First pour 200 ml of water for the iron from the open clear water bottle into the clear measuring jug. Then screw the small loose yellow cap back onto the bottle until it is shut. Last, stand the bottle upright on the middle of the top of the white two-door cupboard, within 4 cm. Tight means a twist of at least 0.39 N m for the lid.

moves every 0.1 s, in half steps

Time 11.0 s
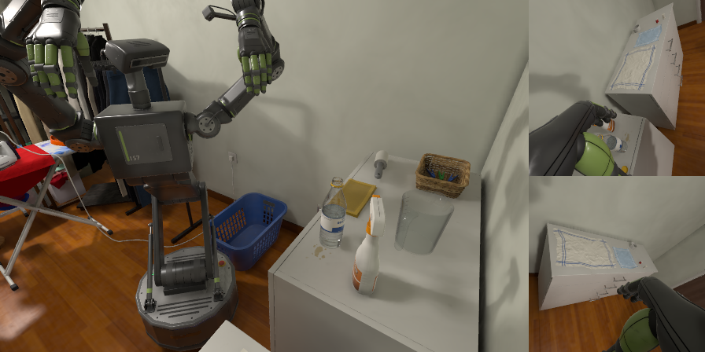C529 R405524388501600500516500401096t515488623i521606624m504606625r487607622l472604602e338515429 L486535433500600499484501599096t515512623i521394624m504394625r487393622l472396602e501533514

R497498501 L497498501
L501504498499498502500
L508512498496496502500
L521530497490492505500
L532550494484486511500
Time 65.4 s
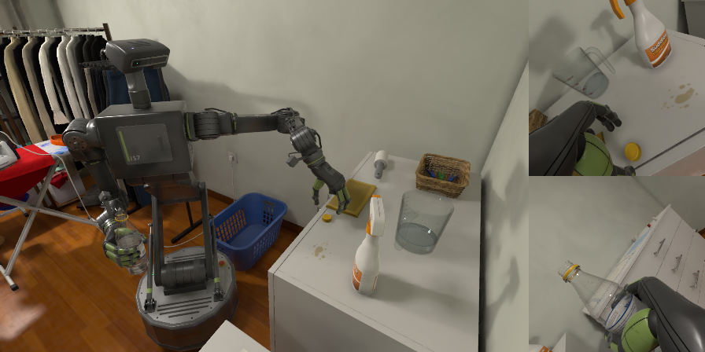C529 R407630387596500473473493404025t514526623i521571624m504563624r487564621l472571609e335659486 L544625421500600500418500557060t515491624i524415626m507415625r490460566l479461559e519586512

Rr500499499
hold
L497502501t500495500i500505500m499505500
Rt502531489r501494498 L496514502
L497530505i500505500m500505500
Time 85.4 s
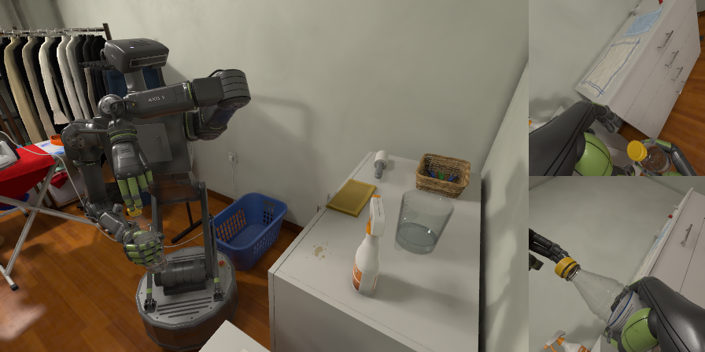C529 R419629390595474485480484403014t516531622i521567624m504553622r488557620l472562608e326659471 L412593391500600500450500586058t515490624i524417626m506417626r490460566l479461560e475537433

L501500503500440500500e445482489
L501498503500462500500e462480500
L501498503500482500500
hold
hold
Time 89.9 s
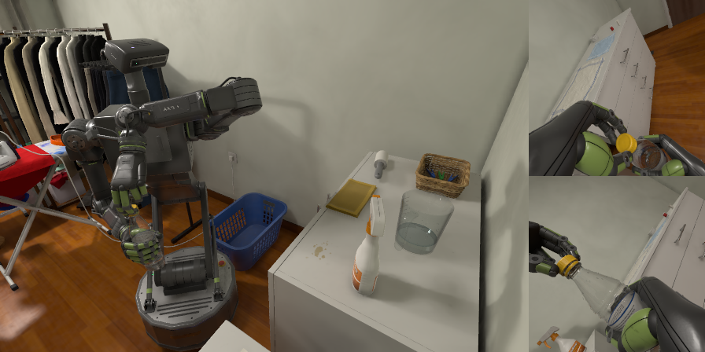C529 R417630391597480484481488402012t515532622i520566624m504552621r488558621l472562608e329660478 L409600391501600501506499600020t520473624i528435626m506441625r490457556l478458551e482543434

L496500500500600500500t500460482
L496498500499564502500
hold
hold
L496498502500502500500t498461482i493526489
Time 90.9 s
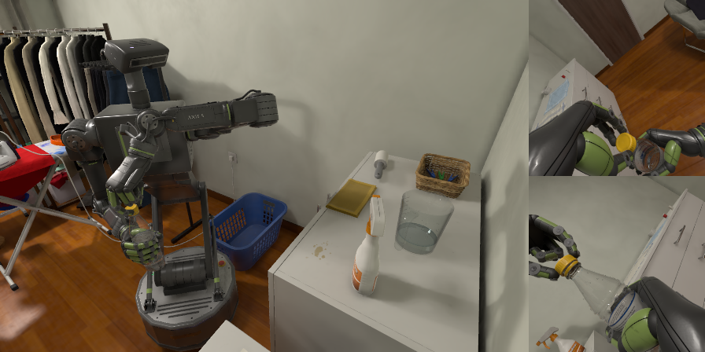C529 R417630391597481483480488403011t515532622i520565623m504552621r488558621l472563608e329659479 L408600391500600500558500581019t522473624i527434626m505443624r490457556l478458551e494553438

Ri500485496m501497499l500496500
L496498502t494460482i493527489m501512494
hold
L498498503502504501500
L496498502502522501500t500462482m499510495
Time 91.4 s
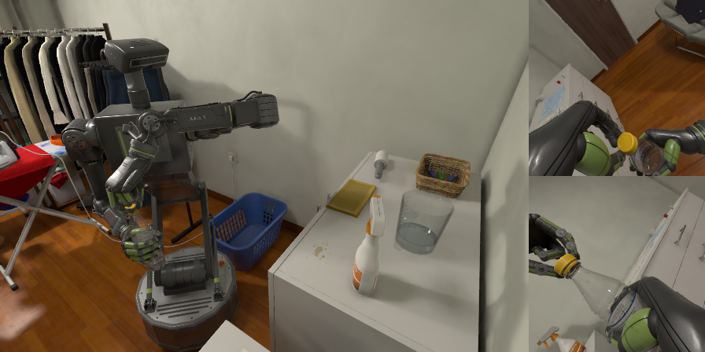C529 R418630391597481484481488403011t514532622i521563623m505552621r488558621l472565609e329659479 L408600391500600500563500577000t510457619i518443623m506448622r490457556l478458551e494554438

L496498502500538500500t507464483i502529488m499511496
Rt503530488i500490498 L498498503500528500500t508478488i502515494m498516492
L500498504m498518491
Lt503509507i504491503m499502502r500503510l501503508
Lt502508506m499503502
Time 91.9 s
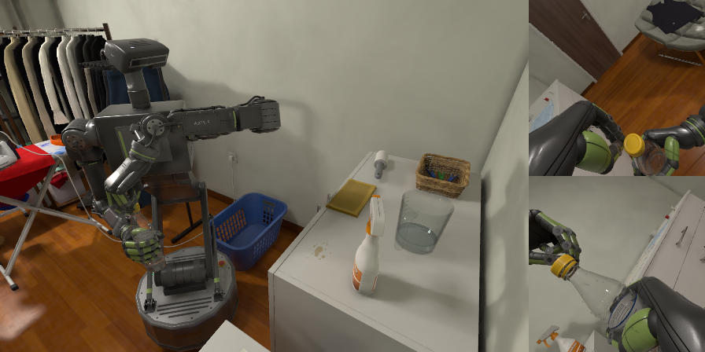C529 R418630391597481484481486403011t514531622i522563623m505551621r488558621l473566609e329659478 L408600390499600499575501566000t513456622i522443625m507446626r490459561l479460556e496557438

Lt502504504
Rt504530488m500498499 Lt502498500i500503499m499505497
Lt504482492i498513496m498512493r500500498l500499499
R499498502500500500500 L499498502500500500500t507469482i497519492m498519488r500500497l500500497
Lt508466479i497520491m499521486r500500497l501500497
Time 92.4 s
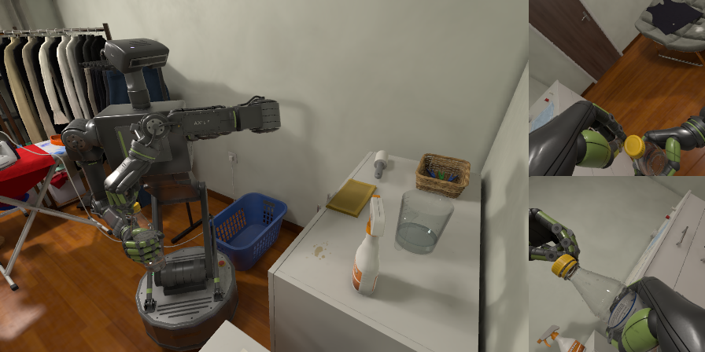C529 R418630392597481484481485403011t515531622i522564624m505551621r488558621l473565609e328659478 L408599390499600499575502566000t516448620i524445624m505452624r490460563l479461557e496557438

Lt505471482m499519488r500500497l501499498
Lt504478485i494516492m499511493r500500497l501499498
Rt505530488i499489497l499494499 Lt501492494i494509495m500503499r500500497l500500498
L501498503t500499499i496506497m500498501r500500499
L503492502502500497500t498522510i501493501m501480507r500500502l501500502
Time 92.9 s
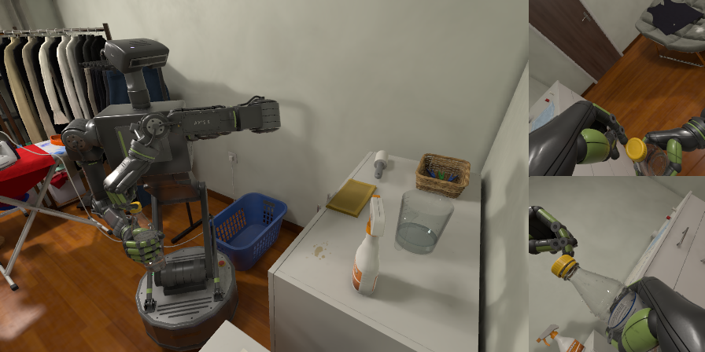C529 R418630392597482484481485403011t515531622i521564624m505551621r488558621l473565608e328659478 L408599390499600499575502566000t517432611i524450622m505463616r490460560l479460554e496557438

L506484499504498498500t497548515i503474503m500463509r500500504l500500502
L505470496504496498500t496556514i501468502m501460508l500499504
Rt503529489i499487496l499495499 L503468499501482498500t495554514i502468502m499464508r500500502l500500503
L501476503501458498500t498528502i499486500m500481501r500500502
L500486507501436498500t500510500i499496500r500500502
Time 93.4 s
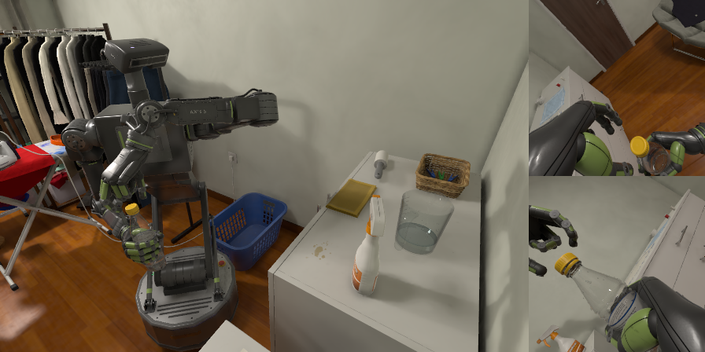C529 R418630391597481484481486403010t516533622i521564623m505551621r488558621l472563608e328659478 L409593390500600501559499581056t513489625i526415625m505419625r490460565l479460559e494552438

L498492511498420499500i498500500l500501501e466438505
L498496511498412499500i499501500m501499500e452436498
L497498508498412499500t501500499e438442489
Ri500487497l500495500 L497498508500410500500e427446485
L497498508500410500500i499501501e420452485
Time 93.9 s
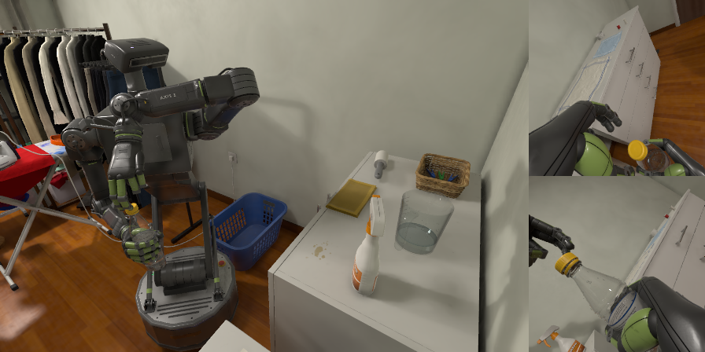C529 R418630392597481484481486403010t517533622i521564623m505551621r488558621l472563608e328659478 L409593392500600501482499598059t514490625i525416625m506416625r490460566l479461560e480537437

L497498508498410499500t501500500e417460485
L498500511498412499500e418470484
L498500511500412500500e421480483
Rt500528489l501495499 L499502509500412500500e425488484
L499502509498412499500e425482495
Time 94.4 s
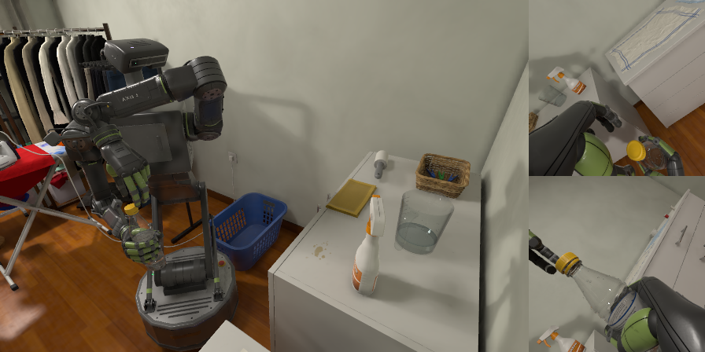C529 R418630392597481484481487403010t517532622i521564623m505551621r488558621l472562609e329659478 L409594394499600501415499552059t515490625i524417626m506416625r490460566l479461560e459530433

L499500509498414499500e424472509
L499500509500424500500e433476512
L500500507499442502500e456490506
L501498506500466500500
L501498503500486500500
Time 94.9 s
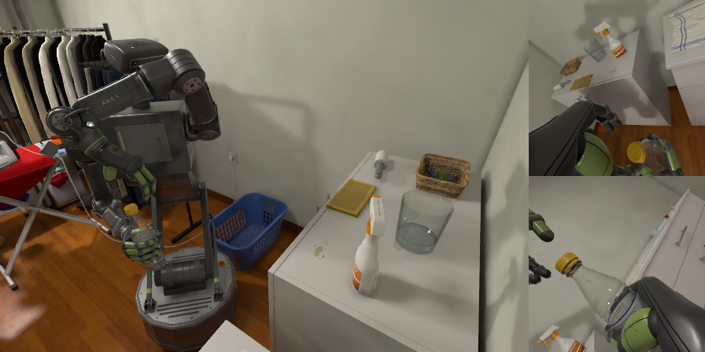C529 R418630391597481484481487403010t517532622i521564623m505551621r488558621l472562609e329660478 L408594396499600500400499501058t515490625i524417626m506416625r490460566l479461560e445526434

hold
hold
hold
R498498503501500503500 L495502497t500496500i500505500m500504501
R495498504503500507500t500528489l502494499 L490508494e496518483
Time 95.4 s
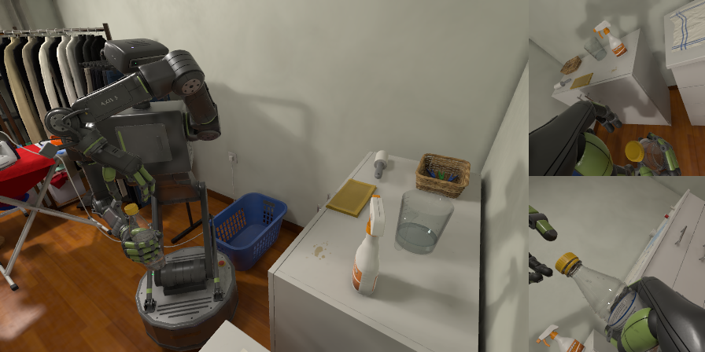C529 R417630392597482484481487403010t517532622i521564623m505551621r488558621l472562609e329660479 L408595395499600500400499501054t515488625i524420626m506418625r490460566l479461560e444526434

R492498505504500509500 L486518491t500496500i500505500m500505500e498530473
R492500505504500509500 L486524491t500496500i500505500m500505500e499536468
R495500504 L492524495t500496500i500505500m500505500e502532475
L496522500t500496500i500506500m500505500e505526482
L499514502t500496500i500506500m500505500e506518487
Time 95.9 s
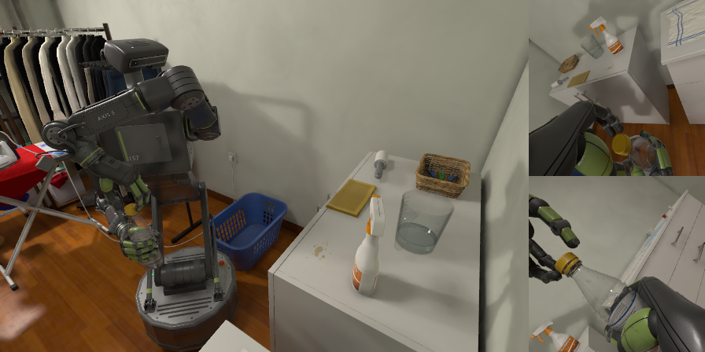C529 R416631392598487483482488402010t517532622i521564623m505551621r488558621l472562609e331659483 L405601393499600500400499501040t515482625i524428626m506426625r490460566l479461560e444534427

Lt500495500i500506500m500505500e506512490
Lt500495500i500506500m500505500
Lt500495500i500501500m500505500
Lt500495500m500505500
Rt499528489l502495499 Lt500495500m500501500
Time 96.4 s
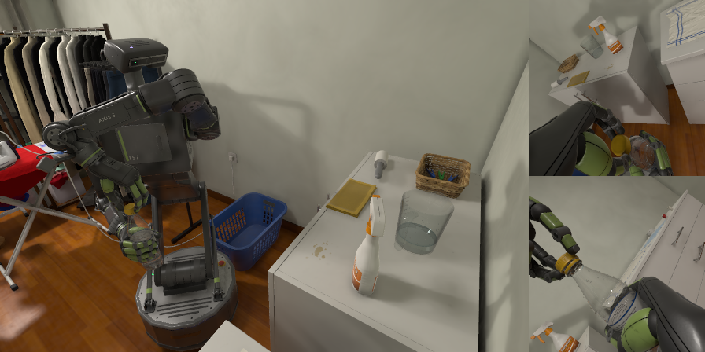C529 R416630392598487483482488402010t517532622i521564623m505551621r488558621l472562609e330659483 L405601393499600500400499501028t515475625i524432626m506432626r490460566l479461560e445536426

Lt500494500
Lt500493498i499505499m500505498
Lt502478492i498513496m500514494r500500498l500499498
Lt503471488i498517494m500518492r500500497l501500497
R502498501501500503500 Li498515495m500517493r500500497l501499497
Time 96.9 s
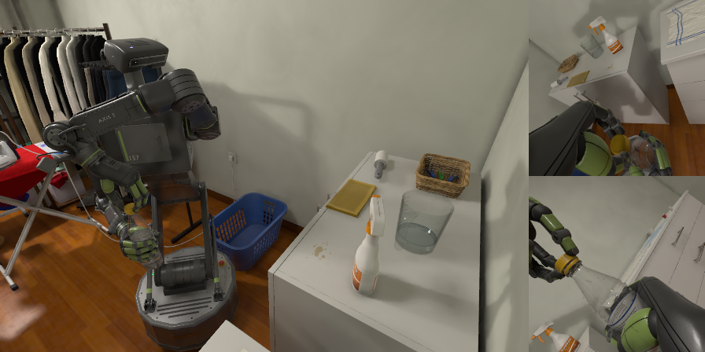C529 R416630392598487483482488402010t516532622i521564623m505551621r488558621l472562609e330659483 L405601393499600500400499501023t516471624i524434625m507433625r490460563l479461557e445536426

Li498514496r500500497l501499497
Lr500500497
Lt503468487i497516495m499519493r500500497l500500498
Lt503470488r500500497l500500498
Lt503469487m498519492l500500498
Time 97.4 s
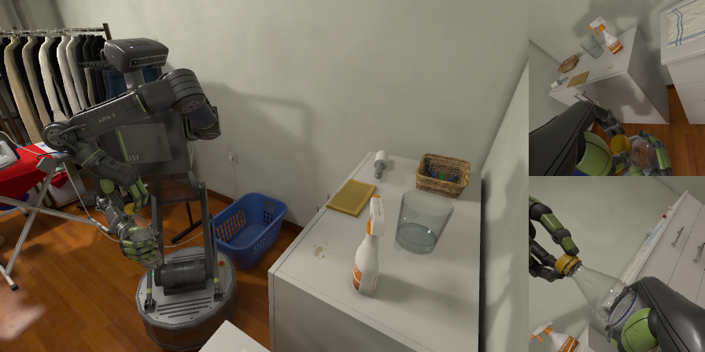C529 R416630392598488483482488402010t516532622i521564623m505551621r488558621l472563609e331659483 L405601393499600500400499501023t516471624i524434625m507433625r490460559l479460553e445536426

Lt504464484i498518494m498521491r500499498l500499498
Lt504461481i497520493m499523490l500499498
Lr499499499
Lr499499499l500499499
L501498503500504500500
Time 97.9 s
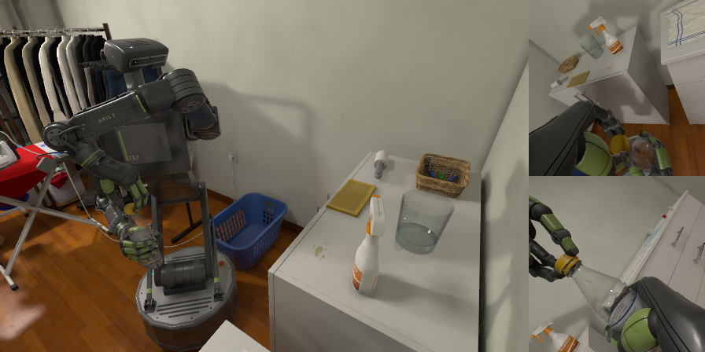C529 R416630392598488483482488402010t516532622i521564623m505551621r488558621l472563609e331659483 L405601393500600500400500501022t516471624i524434625m507433625r490459557l478458551e445536426

L500498504500524500500
L501498506499540502500r500498499e511474521
R501498503 L501496506499530502500
hold
hold
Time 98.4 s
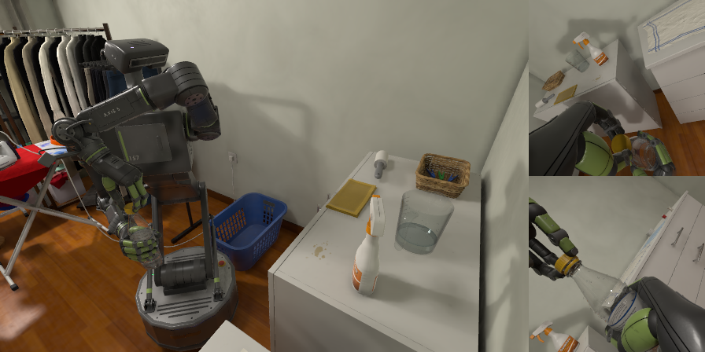C529 R416630393598488483481488402010t516532622i521564623m505551621r488558621l472563609e331659483 L405601394499600500402499521022t521471624i523434625m507434625r490457556l478458551e447532429

Lt498461481m498520490
L500498500500504500500
L501498506500518500500
Rt498528489i500487497l503495499 L502498508502530501500t497462482
L503498507502524501500
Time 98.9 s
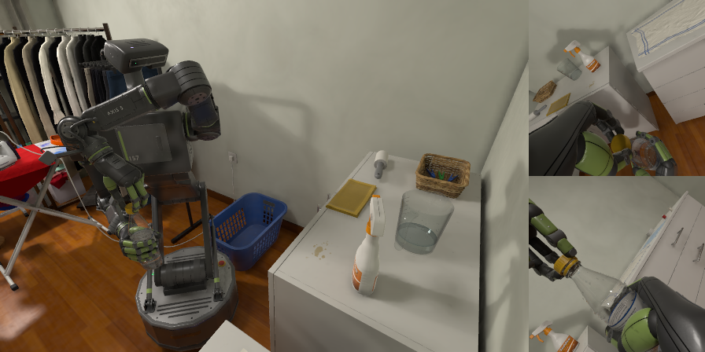C529 R416630392598488483481488403010t515532622i521564623m505551621r488558621l473564609e331659484 L406601394499600501406499535021t522470624i522434625m503435625r490457556l478458551e449532429

hold
Ri499488497m500499499l502496499 Lt493462481i499521492m502519491
R500498500
L499496502500504500500t492462481
L501496503500514500500
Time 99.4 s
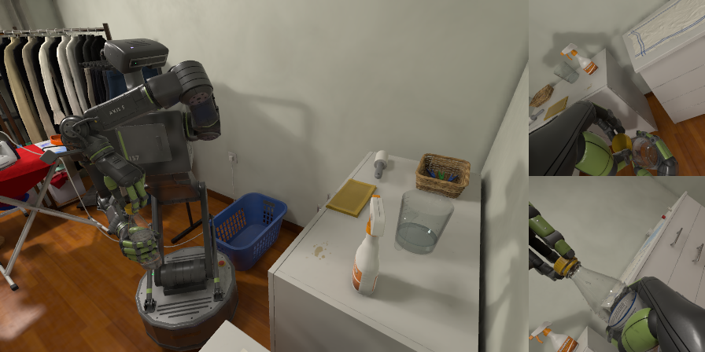C529 R416630392598488482481488403010t515533622i521565623m505552621r488558621l473564608e332659484 L406601395499600501407499538021t521471624i524433625m506435625r490457556l478458551e450532430

L501496503500522500500
L501498503500516500500t491462481m500518491
hold
hold
Rt501528489i500487497l501496499 L499496502499510502500
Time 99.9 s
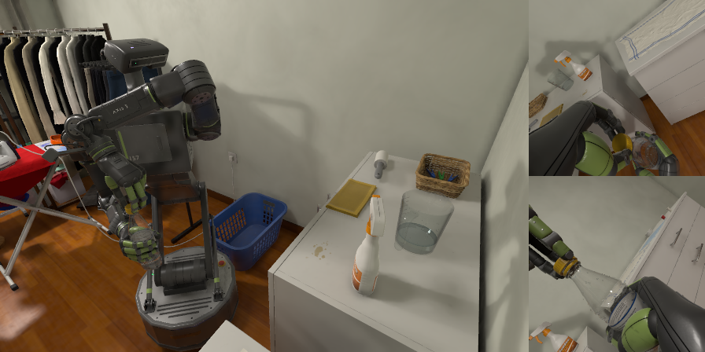C529 R416630392598488482481488403010t515533622i521565623m505552621r488558621l473564608e332659484 L406601395500600501411499546021t521471624i524433625m507435625r490457556l478458551e452531430

L499496502499518502500t490462481i497521493
hold
L499498502500506500500
hold
hold
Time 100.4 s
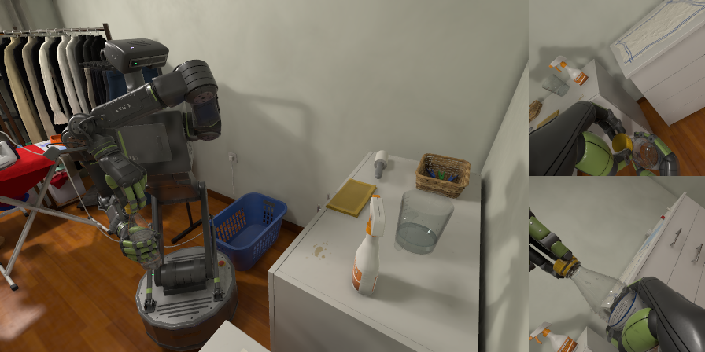C529 R416630392598488482480489403010t515533622i521565624m505552621r488558621l473564608e333659484 L406601395500600500414500551021t521471624i525433625m507435625r490457556l478458551e453531430

L499496502e501492506
R502490501e488492490 L499488502e501486506
R502476501e490478489 L499474502e503476502
R502462501e491464492 L500460500e504464500
R502452501e494458494 L500450500e505454503
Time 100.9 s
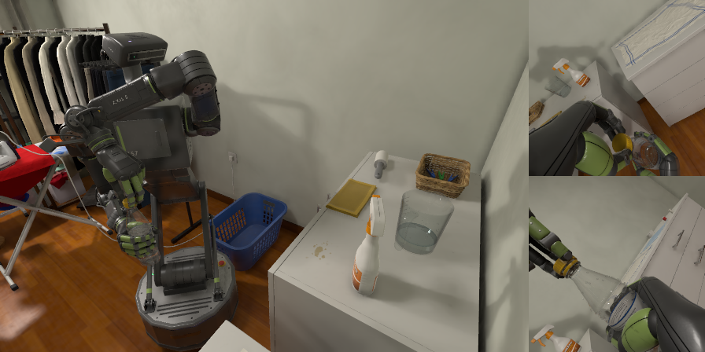C529 R416624392598488482480488403010t515533622i522565624m505552621r488558621l473564608e333655484 L406595395500600500414500551021t521471624i525433625m507435625r490457556l478458551e453526431

R501446503e499458494 L499444502e504452505
R501452503e494460494 L501450503e505456503
R501456503e494460491 L501454503e504458500
R502458501e489460491 L499458502e503458499
R502458501t502527490m500498500e489460491 L499456502e502458501
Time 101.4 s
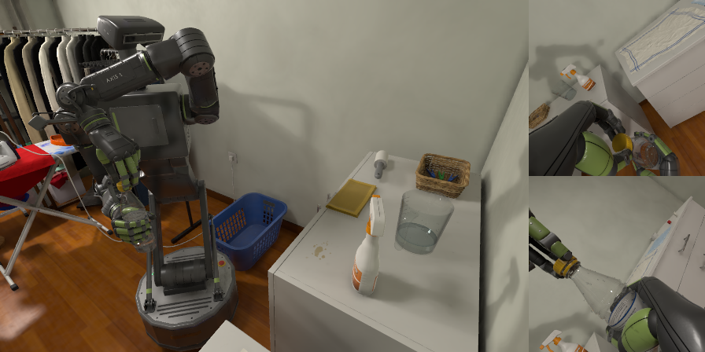C529 R416612392598488482480488403010t515533622i522565624m505552621r488558621l473564608e334643485 L406583395500600500414500551021t521471624i525433625m507435625r490457556l478458551e453514431

R502458501e489460491 L499454502e503458502
R501458503e489460491 L499454502t489462481i497520493m499518492e503458502
R501462503e488460490 L499460502e503460499
R501474503e480462487 L499472502e502466497
R501488503 L498486503
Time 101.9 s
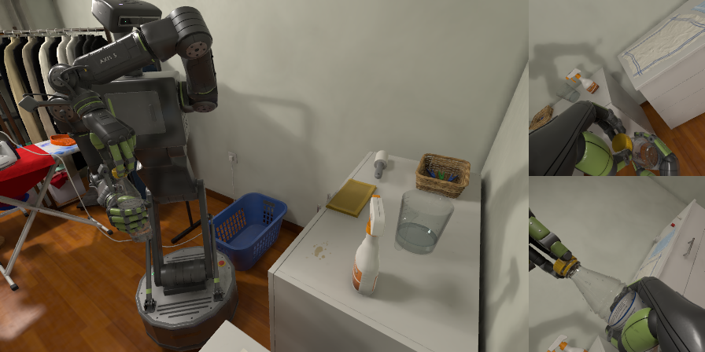C529 R416603392598488482480488403010t516533622i522565624m505552621r488558621l473564608e333632484 L406574394500600500414499551021t520471624i526434625m506435625r490457556l478458551e453503431

hold
R502498504 L500496504
hold
hold
Rt501521493i499490498l500497500
